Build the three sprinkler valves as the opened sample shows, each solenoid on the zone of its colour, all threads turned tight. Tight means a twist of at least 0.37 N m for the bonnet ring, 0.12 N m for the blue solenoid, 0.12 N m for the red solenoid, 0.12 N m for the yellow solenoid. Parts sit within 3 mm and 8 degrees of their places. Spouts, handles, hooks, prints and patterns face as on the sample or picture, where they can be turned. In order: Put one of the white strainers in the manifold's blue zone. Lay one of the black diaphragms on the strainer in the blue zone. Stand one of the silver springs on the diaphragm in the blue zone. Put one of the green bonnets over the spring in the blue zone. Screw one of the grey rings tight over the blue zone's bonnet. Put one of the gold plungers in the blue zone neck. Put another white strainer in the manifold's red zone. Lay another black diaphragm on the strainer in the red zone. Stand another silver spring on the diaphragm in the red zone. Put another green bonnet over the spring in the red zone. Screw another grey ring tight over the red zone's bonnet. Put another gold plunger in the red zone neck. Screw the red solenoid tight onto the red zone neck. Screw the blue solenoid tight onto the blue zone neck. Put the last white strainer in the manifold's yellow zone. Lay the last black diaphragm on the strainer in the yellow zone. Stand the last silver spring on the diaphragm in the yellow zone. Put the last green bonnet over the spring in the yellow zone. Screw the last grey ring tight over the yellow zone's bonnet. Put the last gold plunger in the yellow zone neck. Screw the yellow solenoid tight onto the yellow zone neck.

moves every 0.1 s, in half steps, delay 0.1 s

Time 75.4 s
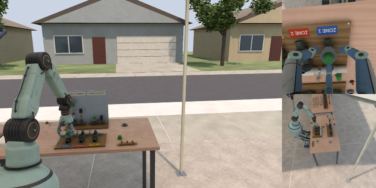C514 R372656605500600500409500540059t500463647i532519646m468519646e360525551

R500500500500394500500
R500500500500396500500
R500500500500396500500
R500500500500398500500
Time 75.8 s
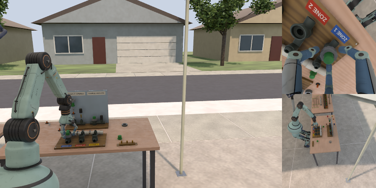C514 R372656605500600500411500454059t500463647i532519646m468519646e360525551

R500500500500408500500
R500500500500424500500
R500500500500442500500
R500500500500460500500
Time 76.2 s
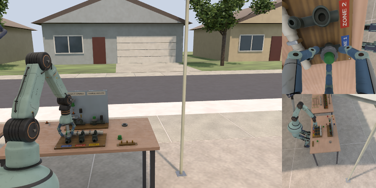C514 R372656605500600500451500413059t500463647i532519646m468519646e360525551

R500500500500480500500
hold
hold
R500500500500504500500t500505500i496498500m504498500
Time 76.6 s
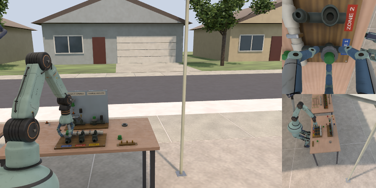C514 R372656605500600500460500409059t500463647i532519646m468519646e360525551

R500500500500506500500
R500500500500508500500t500505500m504498500
R500500500500512500500t500505500i497498500m504498500
R500500500500524500500t500505500i497498500m504498500
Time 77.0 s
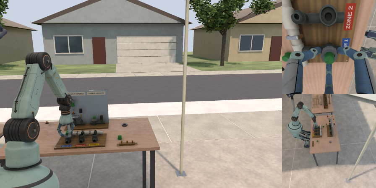C514 R372656605500600500454500411049t500468647i529517646m472516646e360525551

R500500500500540500500t500505500i497498500m504498500
R500500500500554500500t500499500i501500500m504498500
R502502499500562500500m504497500
R502502499499570498500t500504499i496498499m503498499
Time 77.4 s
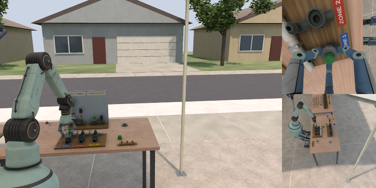C514 R372656605500600500424500435046t500469647i529516646m475515647e361525551

R500500500499576498500t500510497i490495497m507495497
R500500500500580500500t500515495i485492495m512491494
R500500500500580500500i486492495m513490494
R500500500500576500500
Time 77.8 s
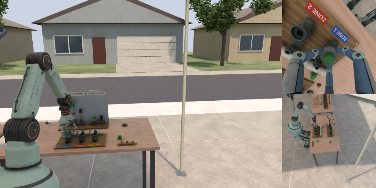C514 R372656605500600500402500482043t500471647i526515646m476515646e360525551

R499500498500572500500
R499500498500560500500
R499500498500546500500
R499500498500532500500
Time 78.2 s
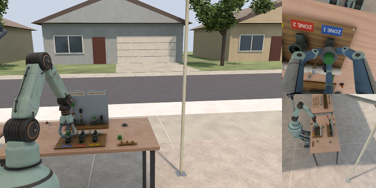C514 R372656605500600500406500534042t500470647i526515646m476515646e361525551

R499500498500522500500
R497500500500512500500
hold
hold
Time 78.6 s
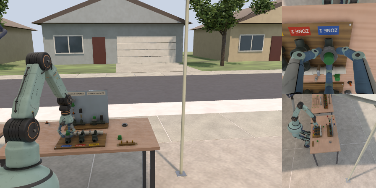C514 R372656605500600500410500544042t500470647i526514646m476514646e360525551

R500500500500512500500i488492495m512490494
R500500500500530500500
R497500500500556500500
R497500500500580500500
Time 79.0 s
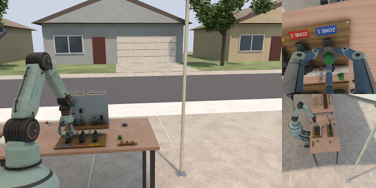C514 R372657605500600500419500559042t500470647i526514646m476514646e361525551

R499500498500596500500
R499500498500604500500
R498500501500602500500
R498500501500594500500
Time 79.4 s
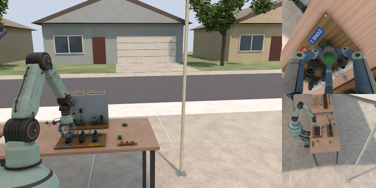C514 R373657605500600500488500599042t500470647i526514646m475514646e360525551

R497500500500568500500
R497500500500544500500
R497500500500522500500i487495496m510486495
R496500501501508502500
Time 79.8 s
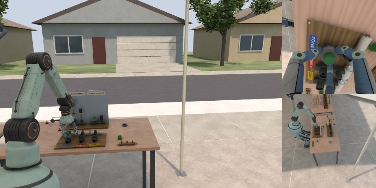C514 R373657605500600500522500597042t500470647i528511646m478517646e361525551

Ri485497496m508484495
R496500501500502500500
hold
Ri485498495m508483494
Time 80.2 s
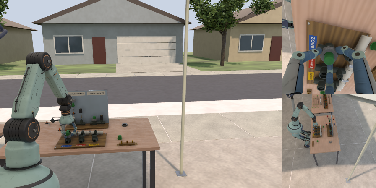C514 R373657605500600500523500597042t500470647i527512646m477516646e361525551

R496500501500504500500t500516494i483497494m510482493
R496500501500510500500t500517494i482496494m511481492
R496500501500520500500i481496494m511480492
R496500501500536500500
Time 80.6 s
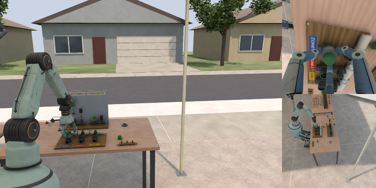C514 R373657605500600500529500596042t500471647i527512646m477516646e361525551

R496500501500548500500t500516494
R496500501501542502500m511479491
R497500502501528502500i480500494m510477491
R497500502500516500500
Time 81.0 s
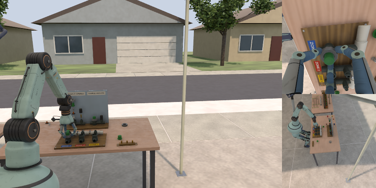C514 R373657605500600500551500586042t500471647i528509646m479518646e361525551

Ri479503494
hold
Ri479504494
Rt500512496i485500496m510484494
Rt500504499i495501499m503494499
Rt500499500i501501500m499500500
Rt500497500i503502500m497500500
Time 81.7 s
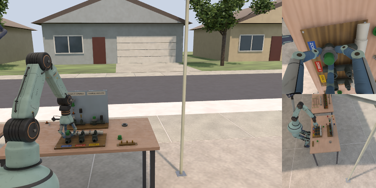C514 R373657605500600500554500584043t500470647i528509646m479520646e361525551

R498500501t500495500i504503500m495501500
Rt500494500i504506501m492500500
Ri502506501m491500500
Rt500498500i500506501m494497501
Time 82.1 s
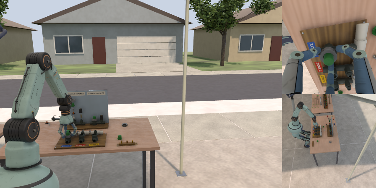C514 R372657605500600500556500583054t500464647i532513646m473521646e360525552

R500498500
R500494500m499498500
R500488500i500501500m500499500
R504470499
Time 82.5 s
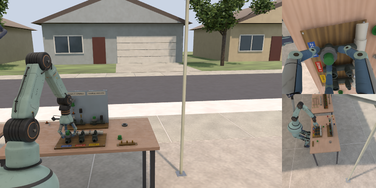C514 R372656605500600500556500583057t500463647i531517647m468519647e360525551

R513452498500502500500
R537444496500504500500i500501500
R563450495500506500500
R590466492500508500500
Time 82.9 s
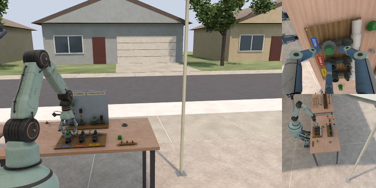C514 R378646604500600500558500582057t500463647i531518647m468519647e362521544

R608488489499508498500
R620504489499510498500
R622514489500512500500
R621518490500514500500
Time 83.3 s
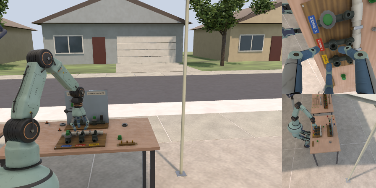C514 R399643602500600500562500578057t500463647i531518647m468519647e368522545

R621518490499516498500
R621518490499516498500
R622518489500516497500
R621520487500516497500
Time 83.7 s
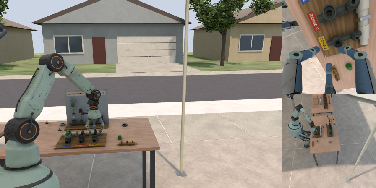C514 R429647600499600500572501570057t500463647i531518647m468519647e384530551

R618520490500514497500
R615524492499512498500
R609528491499510498500
R583532492500506497500
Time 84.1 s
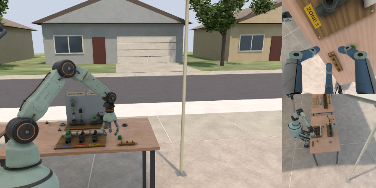C514 R452651597499600500578501563057t500463647i531518647m468519647e396538553

R560534494502506499500
R532526500
R510516500500502497500
hold
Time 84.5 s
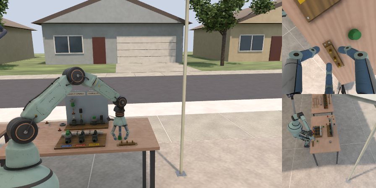C514 R466658596499600500581501559057t500463647i531518647m468519647e406547555

hold
R500500500
hold
hold
R501502502t500512500i490494500m510494500
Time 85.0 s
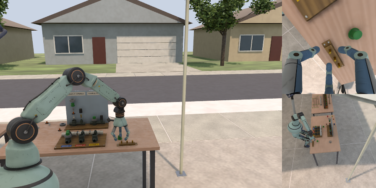C514 R466659596500600500581500559057t500463647i531518647m468519647e406547555

R504506502
R506514501t500513500i489494500m511494500
R507522500t500506500i492495500m508495500
R506524501t500505498i494496498m506496498
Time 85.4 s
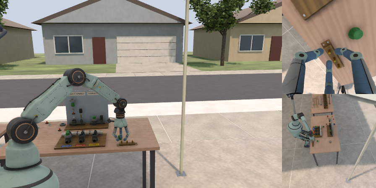C514 R467662596500600500581500559031t500477647i520512647m479512647e407549555

R503520500t500505500i496497500m504497500
R500514500t500505499i495497498m505497498
R500508500t500508497i490494495m510494495
R500504500t500502499i497498499m503498499
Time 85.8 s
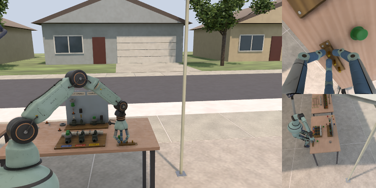C514 R467665596500600500581500559017t500483646i514508645m486508645e408551556

Rt500506498i493496497m507496497
Rt500498501i502501502m498501502
Rt500505499i495497498m505497498
Rt500496502i506503503m495503503
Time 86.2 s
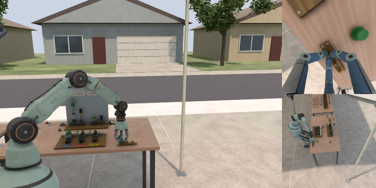C514 R467665596500600500581500559010t500486645i511506644m489506644e408551556

hold
Rt500495502
hold
hold
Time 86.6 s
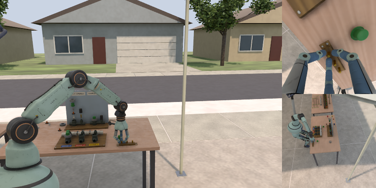C514 R467665596500600500581500559019t500482646i515508646m485508646e408551556

Rt500505500i496498500m504498500
Rt500505500
Rt500505500i496498500m504498500
Rt500505500i496498500m504498500
Rt500505500i496498500m504498500
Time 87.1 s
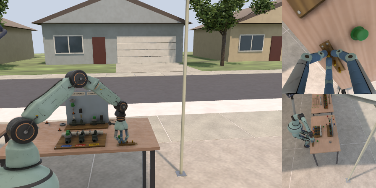C514 R467665596500600500581500559010t500487646i512507646m489507646e408551556

Rt500505500i496498500m504498500
Rt500499500i498499500m500499500
Rt500503498i496498497m504497497
R500500500
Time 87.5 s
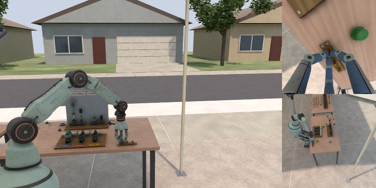C514 R467665596500600500581500559006t500489647i510506647m490506647e408551556

R500496500t500505498i496498498m505498498
R500488500
R498476501m505498498
R496464501i495497498
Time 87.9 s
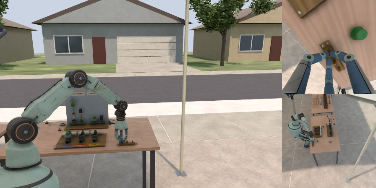C514 R467663596500600500581500559005t500491646i510506647m491506647e407549556

R481446504
R463436509
R433440516498498501500
R410454522
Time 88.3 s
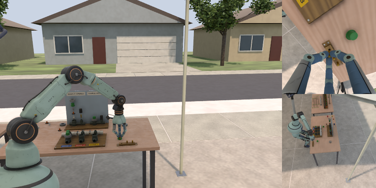C514 R461651598501600500581499559005t500491646i509505647m491506647e399540553

R395470525500498500500
R388482526500496500500
R387488527
R388492528500498503500
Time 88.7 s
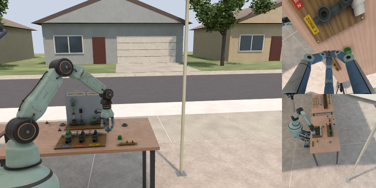C514 R441645603501600500580499561005t500491646i509505647m491506647e388533552

R385494528500496503500
R387494527501496502500
R387494527501496502500
R387494527
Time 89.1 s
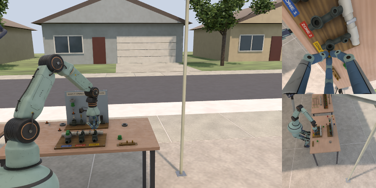C514 R412644610501600500578500563005t500491646i509505647m491506647e373527551

R389496527500496500500
R388496528
R392502528500498503500
R400508525500498503500
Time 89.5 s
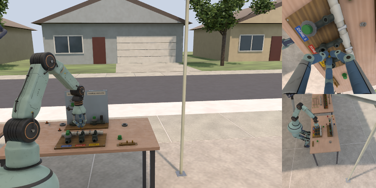C514 R387643616501600500576499565005t500491646i509505647m491506647e364526551

R419516521
R446520514
R470520506
R490514503501498502500
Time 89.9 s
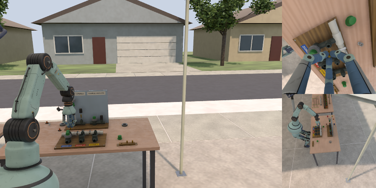C514 R371646620501600499576500565005t500491646i509505647m491506647e360527554

R500506500
R502502499
hold
hold
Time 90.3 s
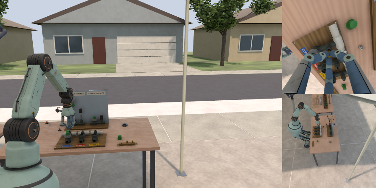C514 R371648620500600500575500566005t500491646i509505647m491506647e360528555

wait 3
R500502500
R500504500
R500510500
R500514500
R500514500
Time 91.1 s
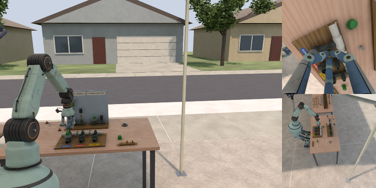C514 R371649620500600500575500566005t500491646i509505647m491506647e360528556

R500514500
R500510500
R500506500
hold
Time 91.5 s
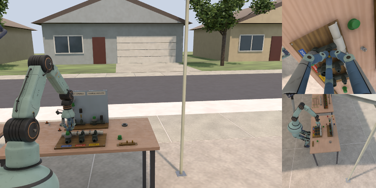C514 R371652620500600500575500566005t500491646i509505647m491506647e360529557

hold
hold
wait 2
Rt500501500i498498499m502499499
Rt500501500i499500500m501500500
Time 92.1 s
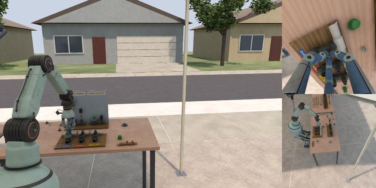C514 R371652620500600500575500566005t500491646i509505647m491505647e360529557

Rt500498500i502501500m498501500
Rt500496500i504502500m496502500
Rt500493499i506503499m494503499
Ri504503500m496503500
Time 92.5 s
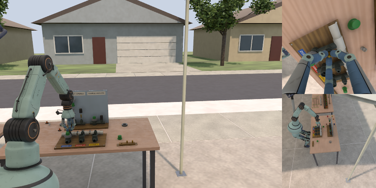C514 R371652620500600500575500566010t500488647i512506647m488507647e360529557

Rt500496500
Ri501501500m499501500
R500498500
R500494500
R499484498
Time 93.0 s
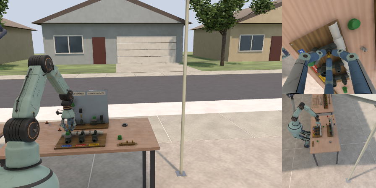C514 R371652620500600500575500566019t500483647i515509646m485509646e360529556

R497472495
R492460486
R483452473
R476452466
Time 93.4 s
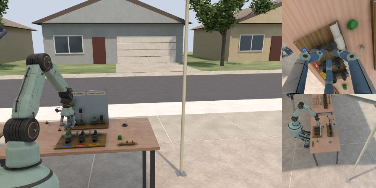C514 R370645618500600500575500566019t500483647i515509646m485509646e359524550

R477460467
R484476477
R491488487
R497494495
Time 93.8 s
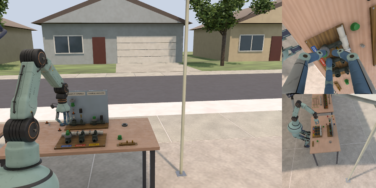C514 R365637612500600500575500566019t500483647i515509646m485509646e357520543

R499498498
hold
hold
hold
B504499501
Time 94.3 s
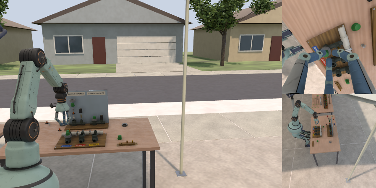C514 R365637611500600500575500566019t500483647i515509646m485509646e357520543

B515497503
B531495506
B545493508
B552492509
